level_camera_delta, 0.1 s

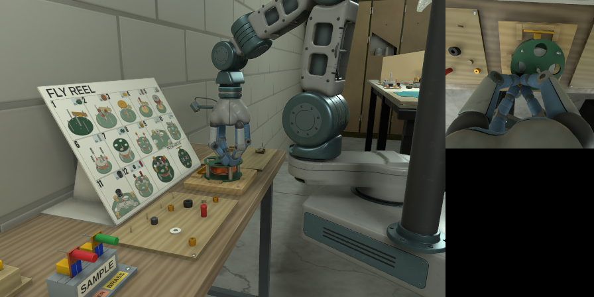R 18 242 842, 0 100 0, 88 0 47, 7, tips 0 -13 157, 14 0 157, 0 14 158, -13 0 157. Base. Camera 317, 0 25 97, 100 1 0

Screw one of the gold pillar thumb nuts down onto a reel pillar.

R500499500500554500493t500510495i485500492m500484491r516500491 B500500500
